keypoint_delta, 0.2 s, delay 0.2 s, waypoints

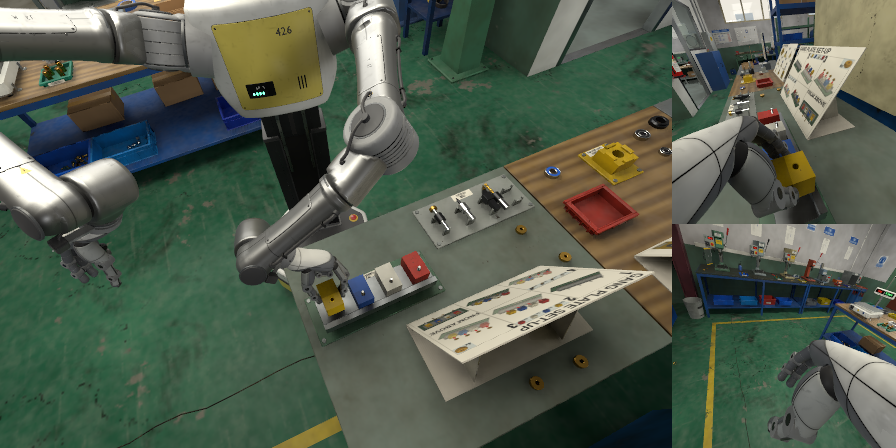R -501 543 256, -6 93 -37, -95 7 32, 51, tips 13 17 134, 26 84 135, 7 84 136, -11 43 71. L -79 751 287, 18 89 -42, -91 -1 -41, 38, tips 14 -24 134, 26 -77 135, 8 -78 135, -11 -46 60. Base. Camera 880, -7 84 54, 100 9 0

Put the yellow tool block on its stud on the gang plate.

R499500500506500499497500501t500500500i500501500m500500500r500500499 L500509501513500505486500492t504466489i498518495m498517493r500501501
